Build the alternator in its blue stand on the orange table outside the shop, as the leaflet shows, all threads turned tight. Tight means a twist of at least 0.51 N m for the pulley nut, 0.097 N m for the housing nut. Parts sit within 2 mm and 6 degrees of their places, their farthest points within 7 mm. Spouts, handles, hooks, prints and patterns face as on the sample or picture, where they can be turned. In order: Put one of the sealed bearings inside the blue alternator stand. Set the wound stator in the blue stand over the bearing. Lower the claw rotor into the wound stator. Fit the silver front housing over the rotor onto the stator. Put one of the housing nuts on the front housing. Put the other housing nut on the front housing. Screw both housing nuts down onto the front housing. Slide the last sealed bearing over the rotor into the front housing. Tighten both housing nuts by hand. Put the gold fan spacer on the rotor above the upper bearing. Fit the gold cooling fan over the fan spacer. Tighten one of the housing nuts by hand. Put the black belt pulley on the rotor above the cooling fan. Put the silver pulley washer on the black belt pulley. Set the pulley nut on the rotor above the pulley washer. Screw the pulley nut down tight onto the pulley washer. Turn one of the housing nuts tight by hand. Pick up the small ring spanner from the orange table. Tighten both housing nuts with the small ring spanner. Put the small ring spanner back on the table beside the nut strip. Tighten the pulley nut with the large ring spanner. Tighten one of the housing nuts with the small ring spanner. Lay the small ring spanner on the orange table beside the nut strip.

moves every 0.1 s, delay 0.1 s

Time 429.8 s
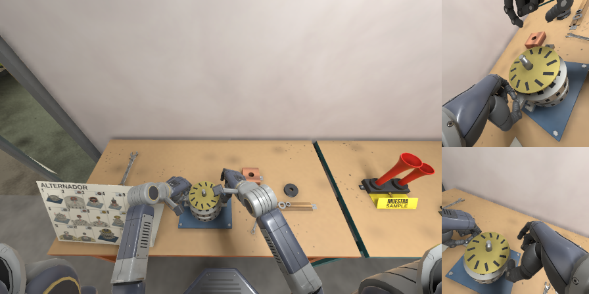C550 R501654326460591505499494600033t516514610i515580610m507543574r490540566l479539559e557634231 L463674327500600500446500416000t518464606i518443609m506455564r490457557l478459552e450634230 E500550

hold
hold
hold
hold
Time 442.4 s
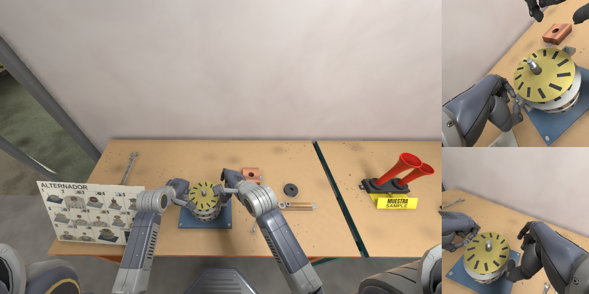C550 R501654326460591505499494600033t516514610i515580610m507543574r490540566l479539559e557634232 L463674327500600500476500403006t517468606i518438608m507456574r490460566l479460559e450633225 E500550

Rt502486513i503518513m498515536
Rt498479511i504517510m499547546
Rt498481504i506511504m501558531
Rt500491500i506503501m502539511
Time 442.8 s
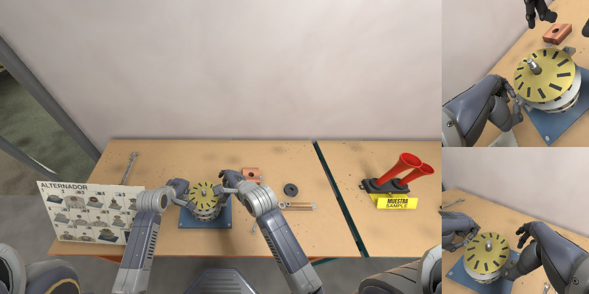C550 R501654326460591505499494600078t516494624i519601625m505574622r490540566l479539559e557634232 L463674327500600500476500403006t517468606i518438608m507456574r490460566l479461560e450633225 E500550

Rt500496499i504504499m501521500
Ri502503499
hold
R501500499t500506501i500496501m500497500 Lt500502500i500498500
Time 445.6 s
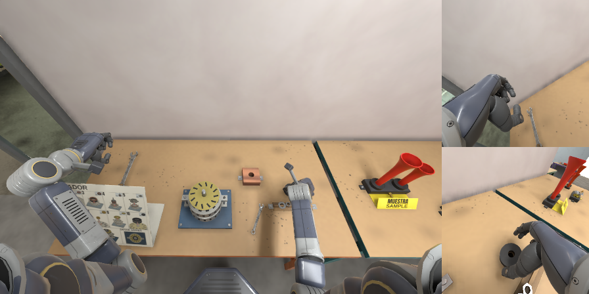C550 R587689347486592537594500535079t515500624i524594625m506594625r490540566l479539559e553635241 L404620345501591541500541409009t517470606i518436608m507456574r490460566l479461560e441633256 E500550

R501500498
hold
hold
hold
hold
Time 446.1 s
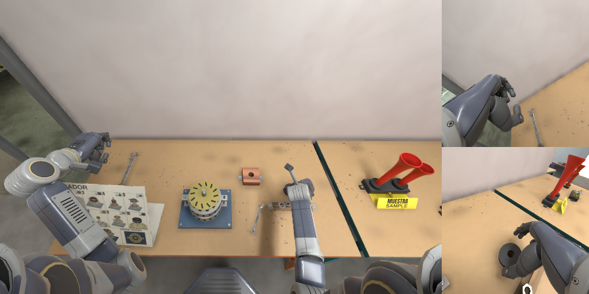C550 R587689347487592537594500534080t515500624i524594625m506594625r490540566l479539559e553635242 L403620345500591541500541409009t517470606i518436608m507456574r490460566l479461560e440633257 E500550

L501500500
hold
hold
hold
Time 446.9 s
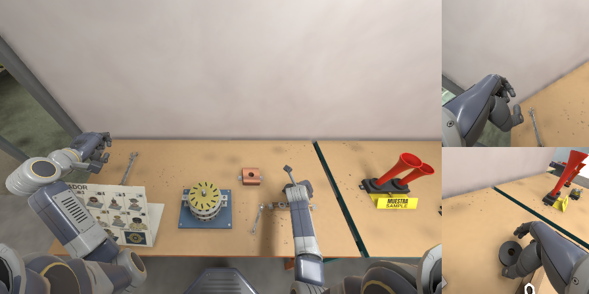C550 R587694347487592536594500533080t515500624i524594625m506594625r490540566l479539559e553635242 L404620345500591541500541409009t517470606i518436608m507456574r490460566l479461560e440633257 E500550

R500511499
R500507499
R500504499
hold
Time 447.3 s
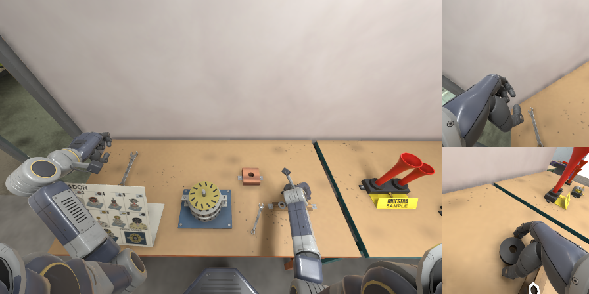C550 R587698347487592536594500533080t515500624i524594625m506594625r490540566l479539559e554635243 L404620345500591541500541409009t517470606i518436608m507456574r490460566l479461560e440633257 E500550

hold
Rt500505500i500495500m500496500
Rt500506500m500495500
Rt500506500i500495500m500495500
Rt500505500i500495500m500495500
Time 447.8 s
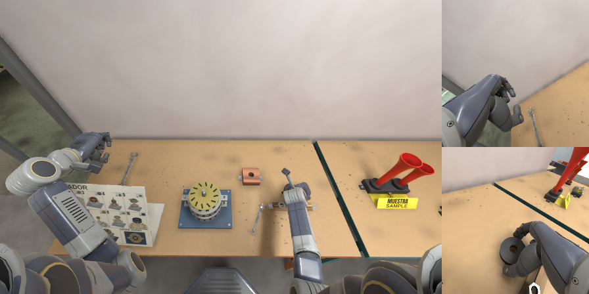C550 R587698347487592536594500533071t515504624i524590625m506590625r490540566l479539559e554635244 L404620345500591541500541409009t517470606i518436608m507456574r490460566l479461560e440633257 E500550

Rt499505500i500495500m500495500
Rt499505500i500495500m500495500
Rt499500500i500495500m500495500
Rt500501500i500499500m501500500
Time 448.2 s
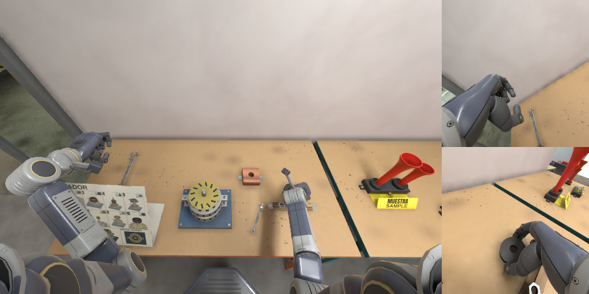C550 R587698347487592536594500533062t515508624i524585625m506585625r490540566l479539559e554635243 L404620345500591541500541409009t517470606i518436608m507456574r490460566l479461560e440633257 E500550

Rt501510500i500496500m500497500r500500499l500500499
Rt501520499i499492500m500493499r500500497l501500497
Rt502525497i499489499m499489498
Ri499488499r500500497l501501497
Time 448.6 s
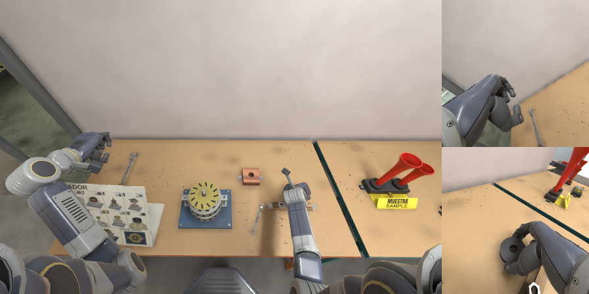C550 R587698347487592536594500533059t515510625i524584625m506585625r490540564l479539557e554635244 L404620345500591541500541409009t517470606i518436608m507456574r490460566l479461560e440633257 E500550

Rt501524496i499487499m500488498r500500497
Rl500500498
Rr500500497l500500498
hold
Ri499487499r499501497l500501498
hold
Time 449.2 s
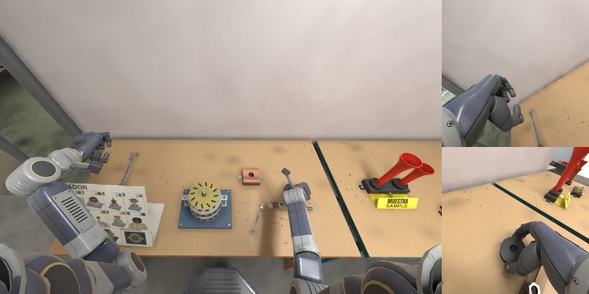C550 R587698347487592536594500533058t515511624i524584625m506584625r491540559l479540554e554635243 L404620345500591541500541409009t517470606i518436608m507456574r490460566l479461560e440633257 E500550

hold
R501492499r500501498l500501499
R501484499
R501471500501498500500
R499460499501497500500t503523497r500502499l500500499
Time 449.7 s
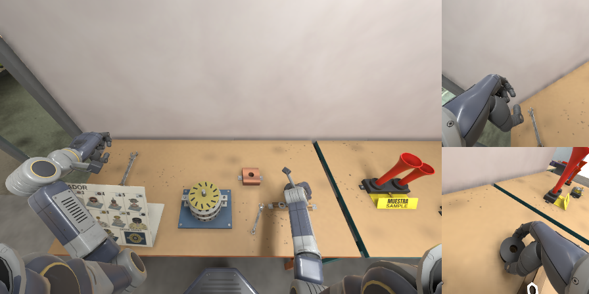C550 R587696347487592536594500533058t514511624i524584625m506584625r490542556l478541552e553635243 L404620345500591541500541409009t517470606i518436608m507456574r490460566l479461560e440633257 E500550

R496451498501495500500
R490448496500494500500
R476453494500493500500
R462463492500492500500
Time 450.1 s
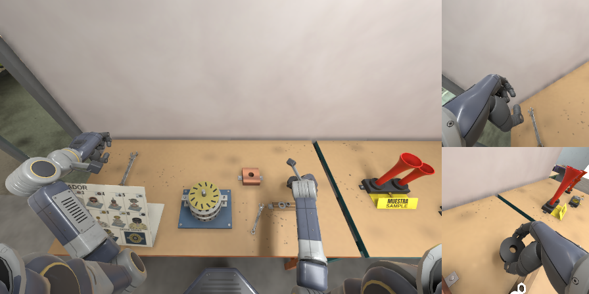C550 R585677346485592536592500539058t515511624i524584625m506584625r490543556l478541551e553635239 L404620345500591541500541409009t517470606i518436608m507456574r490460566l479461560e440633257 E500550

R453473489500492500500
R449478489500493500500
R447483488500493500500
R447485488500494500500
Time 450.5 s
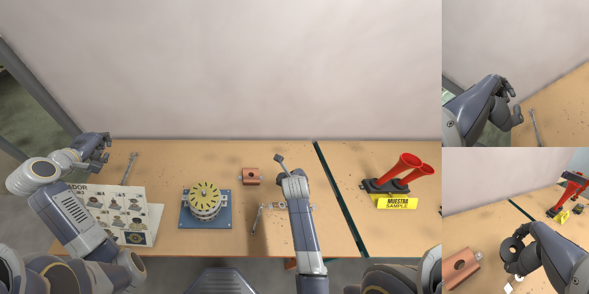C550 R566664342481592534587500550058t515510624i524584625m506584625r490543555l478541551e554634234 L404620345500591541500541409009t517470606i518436608m507456574r490460566l479461560e440633257 E500550

R448485488500494501500
R448484489500493501500
R447485489500493500500
R447485488501494500500
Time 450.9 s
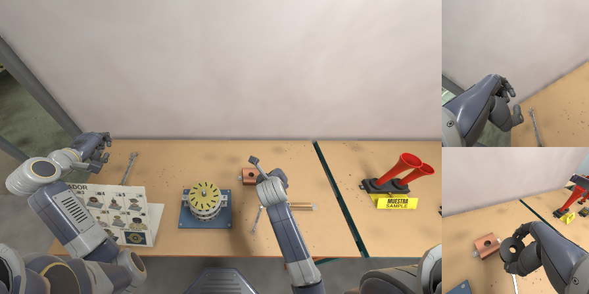C550 R543658337478592531582500558058t515510624i524584625m506584625r490543555l478541551e556634233 L404620345500591541500541409009t517470606i518436608m507456574r490460566l479461560e440633257 E500550

R448485488500494500500
R448484488500493500500
R448484488500493501500
R448485488500493501500
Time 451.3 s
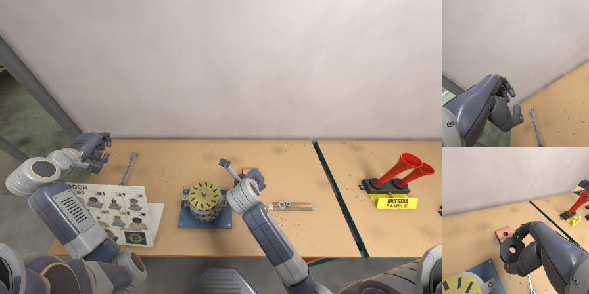C550 R519652332475592530576499565058t515510624i524584625m506584625r490543556l478541551e556635241 L404620345500591541500541409009t517470606i518436608m507456574r490460566l479461560e441633257 E500550

R447485488500493500500
R448486488500493500500
R452490489500493500500
R459497490500494501500
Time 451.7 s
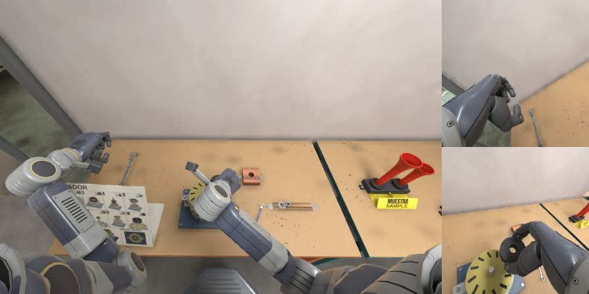C550 R496646327472592527569499572058t515510624i524584625m506584625r490543555l478541551e550634254 L404620345500591541500541409009t517470606i518436608m507456574r490460566l479461560e441633257 E500550

R476508493
R494515497
R502512499
hold
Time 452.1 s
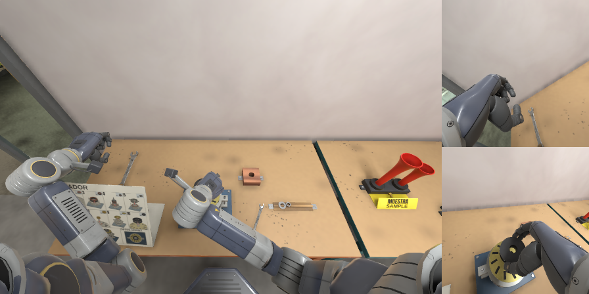C550 R485649325471592526565500576058t515510624i524584625m506584625r490543556l478541551e547633258 L404620345500591541500541409009t517470606i518436608m507456574r490460566l479461560e441633257 E500550

R502499499500500500500
hold
hold
R501502500499500501500
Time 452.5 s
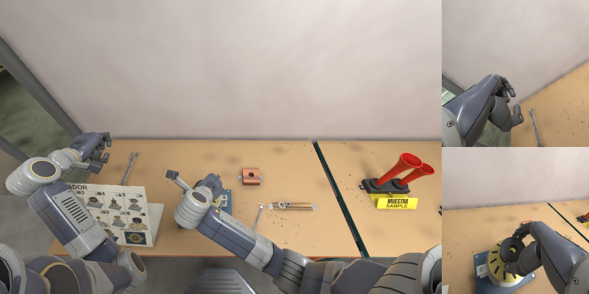C550 R485650325471592526565500576058t515510624i524584625m506584625r490543556l478541551e547633258 L404620345500591541500541409009t517470606i518436608m507456574r490460566l479461560e441633257 E500550

R502506500498500503500
R502508499
R502508499
R501509499
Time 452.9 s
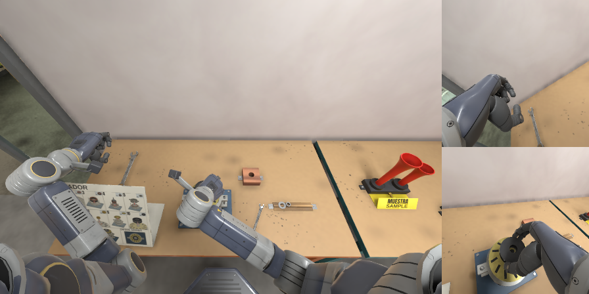C550 R485653325468592524565503576058t515510624i524584625m506584625r490543555l478541551e548633257 L404620345500591541500541409009t517470606i518436608m507456574r490460566l479461560e441633257 E500550

R501509499
R501509498
R502509498
R501509498
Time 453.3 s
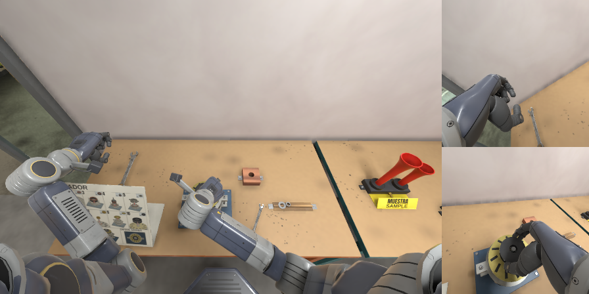C550 R485657325468592524565503576058t515510624i524584625m506584625r490543556l478541551e549633255 L404620345500591541500541409009t517470606i518436608m507456574r490460566l479461560e441633257 E500550

R501508499
R501504499
hold
hold
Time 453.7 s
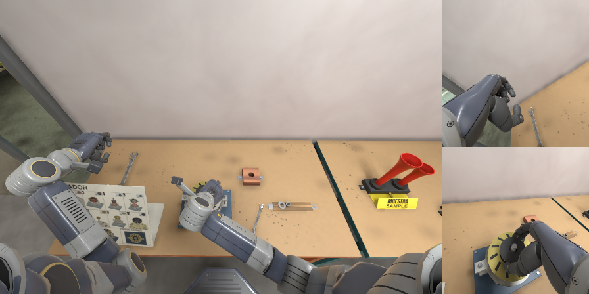C550 R485661325468592524565503576058t515510624i524584625m506584625r490543556l478541551e549634254 L404620345500591541500541409009t517470606i518436608m507456574r490460566l479461560e441633257 E500550

hold
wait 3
R502497499
hold
hold
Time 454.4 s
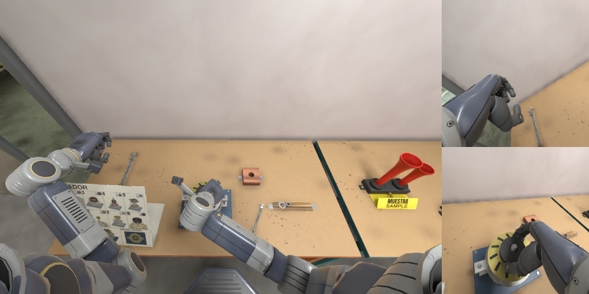C550 R485661325468592524565503576058t515510624i524584625m506584625r490543555l478541551e549634254 L404620345500591541500541409009t517470606i518436608m507456574r490460566l479461560e441633257 E500550

hold
R501500499t501512499i499494500m500494499
Rt500499500i500499500m500499500
Rt500499500i500502500m500502500
R501497498t500498500i500503500m500503500
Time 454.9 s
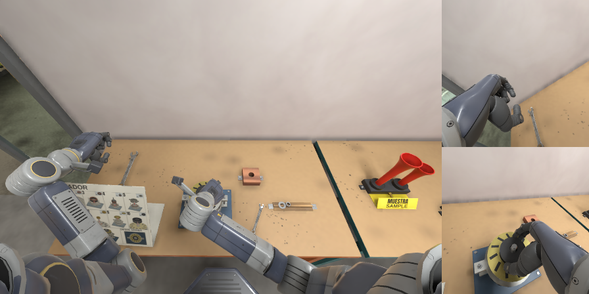C550 R485661325468592524565503576061t515508624i524584625m506584625r490543556l478541551e549634254 L404620345500591541500541409009t517470606i518436608m507456574r490460566l479461560e441633257 E500550

R501493498t501498500i500504500m500504500
R501489498t500492500i500507500m500507500r500499502l500499501
R501483499t500493500r500496504l501498505
R501479499t500496500r500499505l501499504
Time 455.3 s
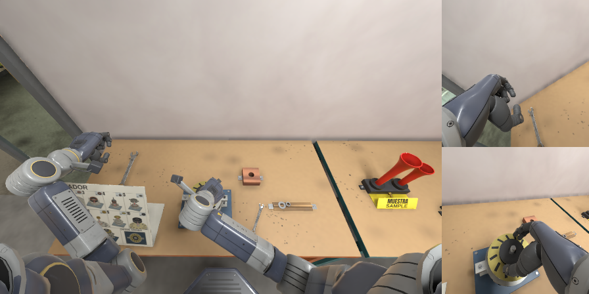C550 R485658325468592524565503576073t515503625i524591626m506591625r490542557l478541551e549634255 L404620345500591541500541409009t517470606i518436608m507456574r490460566l479461560e441633257 E500550

R501480499r500499503
R501484499r500501504l500499504
R501491499
Rr500501503l501500504
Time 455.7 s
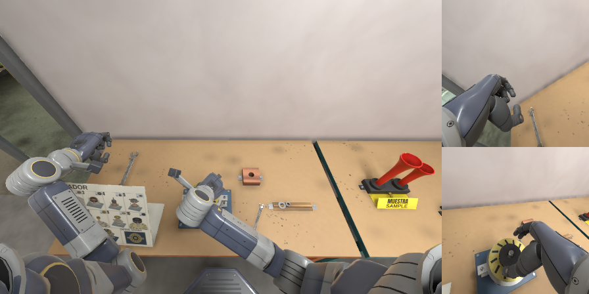C550 R485650325468592524565503576077t515501625i524593625m506593625r490541562l478539557e547633257 L404620345500591541500541409009t517470606i518436608m507456574r490460566l479461560e441633257 E500550

Rr500500502l501500502
hold
Rr500499501
Rt500499500i499502500m500494499
Rt500495500i496506500m499474491r500499501
Rt500491499i494510499m499460473
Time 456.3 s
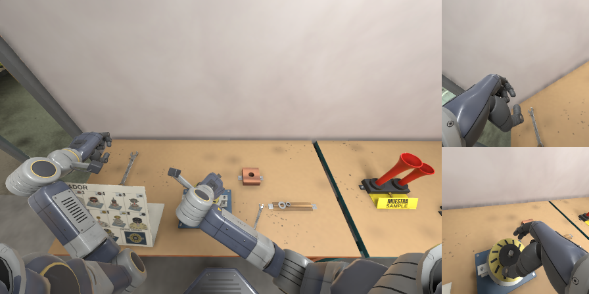C550 R485650325468592524565503576076t515500625i523594626m506588624r490541565l479539560e547633257 L404620345500591541500541409009t517470606i518436608m507456574r490460566l479461560e441633257 E500550

Rt500490498i493510498m500462460
Rt500492499i496506499m500480463
Rm501493479
Ri499500500m501498493
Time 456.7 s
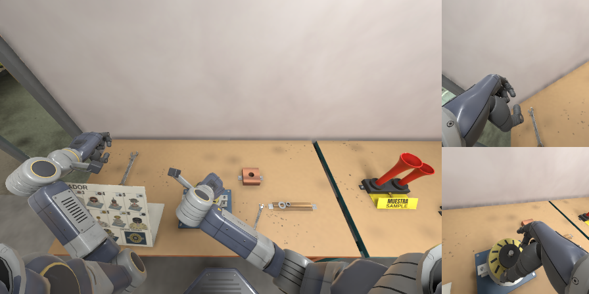C550 R485650325468592524565503576072t515488623i516606624m506545580r490540566l479539560e547633257 L404620345500591541500541409009t517470606i518436608m507456574r490460566l479461560e441633257 E500550

Rm500499496
hold
Rm500500498
R503500499500499499500t500509501i500496501
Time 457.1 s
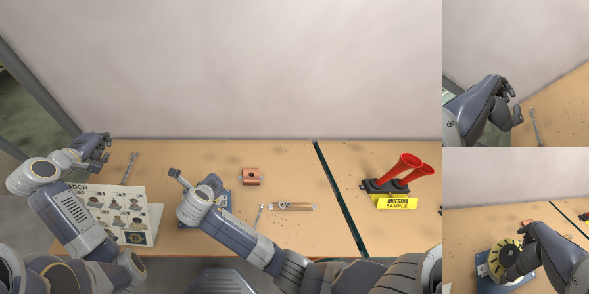C550 R485650325468592524565503576072t515488623i515605624m506543574r490540566l479539560e547633257 L404620345500591541500541409009t517470606i518436608m507456574r490460566l479461560e441633257 E500550

R511503499500496497500t500517502i500489502
R521506500500493495500t500515501i500488501
R531510501500489493500t500512500i500487500
R538514502500486490500t500511500i500489500
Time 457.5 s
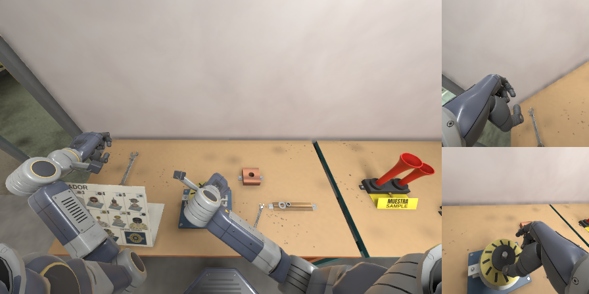C550 R491652325472594521559499581049t515504625i515593626m506543574r490540566l479539560e550634254 L404620345500591541500541409009t517470606i518436608m507456574r490460566l479461560e441633257 E500550

R540515501500486489500t500511500i500488500
R540514501501486489500t500505500i500490500
R540515501500485489500t500503500i500495500
R540515501500485489500t500502500i500497500
